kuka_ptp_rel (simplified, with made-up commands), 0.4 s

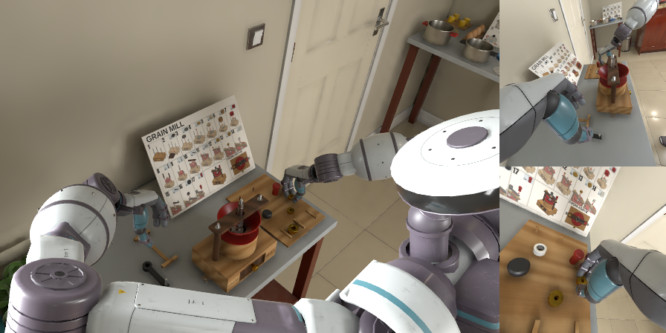R joints 78 72 -89 109 28 -52 81, 643 -432 788, 0 -1 -100, 96 -30 1, 15, tips 21 42 152, 34 78 154, 8 77 154. L joints 129 49 -128 97 -39 40 140, 678 161 1004, -27 -14 -95, -47 89 0, 56, tips 21 -20 153, 30 -97 155, 5 -96 155. Torso joints 498. Base. Camera -22 675 1992, 47 -59 -65, -72 -69 11

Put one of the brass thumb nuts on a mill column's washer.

R: PTP_REL {A1 0.79, A2 0.89, A3 0.76, A4 1.33, A5 1.47, A6 -1.03, A7 -1.20}
R: GRIP(0.3)
R: SET_thumb({thumb_x 0.7, thumb_y -0.1, thumb_z 0.8})
R: SET_index({index_x -0.3, index_y -2.4, index_z -0.6})
R: SET_middle({middle_x 0.1, middle_y -0.5, middle_z 1.0})
L: GRIP(56.1)
